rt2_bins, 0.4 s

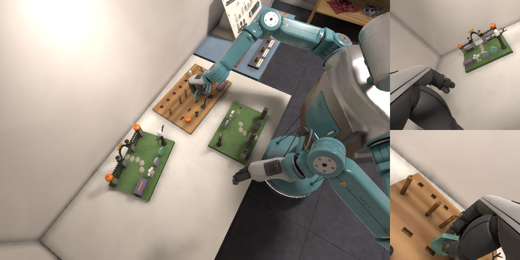R 683 -240 107, 0 1 -100, 75 -66 0, 4, tips 15 35 124, 21 55 125, 4 55 125. L 548 257 322, 0 0 -100, -100 0 0, 96, tips 15 12 123, 21 -106 124, 4 -106 125. Base. Camera 729 392 941, -2 -45 -89, -100 9 -2

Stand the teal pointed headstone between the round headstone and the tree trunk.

0 104 179 165 129 128 134 255 128 128 128 128 128 128 128 128 128 128 128 128 128 128 128 0 128 128 128 128 128 128 128 128 128 128 128 128
